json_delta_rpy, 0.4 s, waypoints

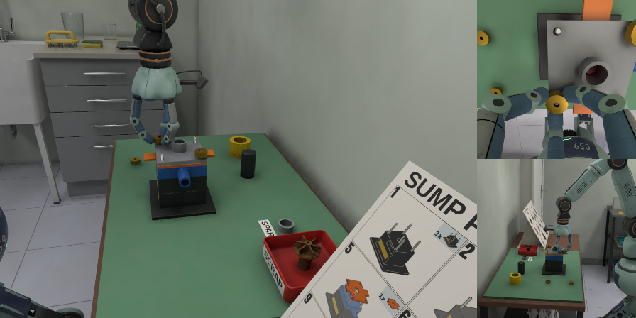R 361 77 144, 0 0 -100, -49 -87 0, 19, tips 0 -18 146, 16 8 146, -16 8 146. Base. Camera 331 -611 435, 26 86 -45, 96 -26 6

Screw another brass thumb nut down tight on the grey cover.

{"arm": {"position": {"x": 0.3, "y": -1.7, "z": 1.7}, "rotation": {"roll": 0.4, "pitch": 0.4, "yaw": -9.2}, "grip": 0.17, "thumb": {"thumb_x": 0.0, "thumb_y": -3.2, "thumb_z": 0.1}, "index": {"index_x": 2.9, "index_y": 1.5, "index_z": 0.2}, "middle": {"middle_x": -2.8, "middle_y": 2.1, "middle_z": 0.3}}}
